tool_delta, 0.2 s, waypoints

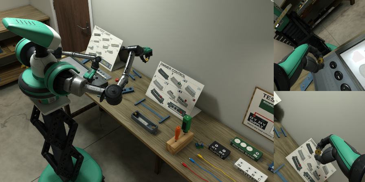R 79 944 1536, 28 94 21, 42 -32 85, 18, tips 15 29 124, 23 62 125, 7 63 125, -10 43 56, -22 42 51. L -369 1283 1707, 1 100 0, 74 -1 67, 17, tips 16 -30 124, 24 -62 126, 7 -63 125, -10 -43 56, -22 -41 51. Base. Camera 2232, 1 62 78, 100 -2 0

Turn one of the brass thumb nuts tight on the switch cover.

R500500500500500500485t500508498i500496499m499496499r500500501l500500500 L499501499500500500485t498493498i499504498m500502499r500501500l500500500 B500500500
